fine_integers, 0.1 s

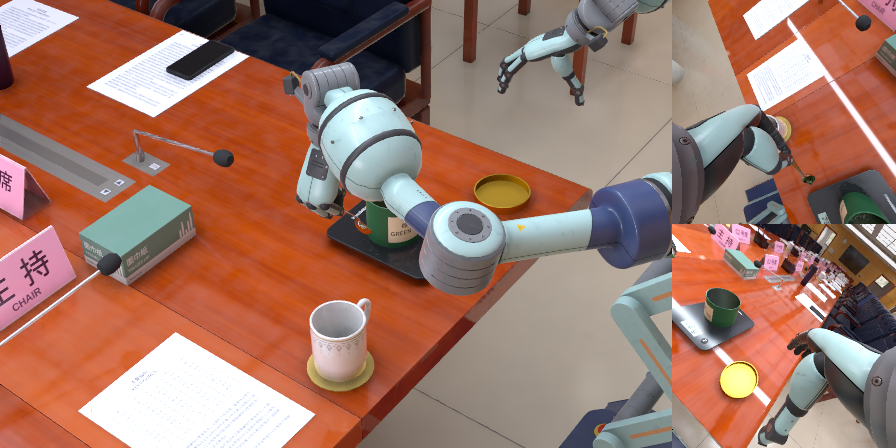R 465 -73 965, -1 0 -100, 97 26 -1, 96, tips 15 -21 117, 21 115 119, 4 116 120, -13 115 117. L 542 408 997, 4 -51 -86, 9 -86 51, 0, tips 16 -41 123, 17 -52 125, 7 -45 63, -10 -44 56. Camera -331 1417 2041, 51 -59 -63, -78 -62 -5
46488,-7312,96529,-19130,-24865,144,9600,1528,-2139,11741,2118,11514,11864,364,11558,11973,-1297,11538,11656,54200,40768,99652,26059,1328,239,0,1626,-4069,12335,1740,-5244,12477,653,-4539,6295,-1021,-4351,5573

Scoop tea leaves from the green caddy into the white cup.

46498,-7314,96517,-19124,-24864,149,9600,1503,-2223,11753,2112,11553,11876,368,11560,11969,-1290,11462,11719,56105,36124,99378,25931,1400,160,26,1932,-5790,11623,1968,-3448,11648,651,-4544,6294,-1020,-4357,5575
